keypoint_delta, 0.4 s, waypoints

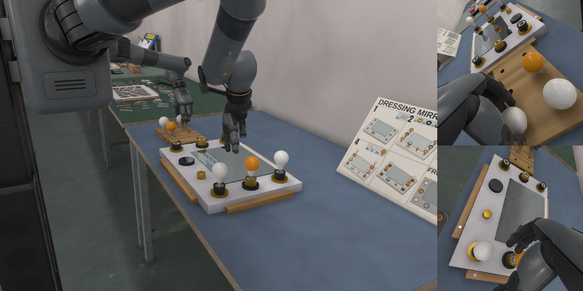R 43 329 837, 9 94 -32, -7 33 94, 67, tips 16 5 124, 27 88 125, 6 88 125, -13 40 67. L -167 438 1479, -4 100 7, -55 -8 83, 46, tips 17 -15 124, 26 -77 125, 6 -78 125, -13 -40 66. Base. Camera 507, 0 36 93, 100 -1 0

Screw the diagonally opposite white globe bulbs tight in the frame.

R467518522503483480506501483t500500500i500500500m500500500r500500500 L500500500512503482488499518t499496500i499507500m500508500r500500500 B500500500
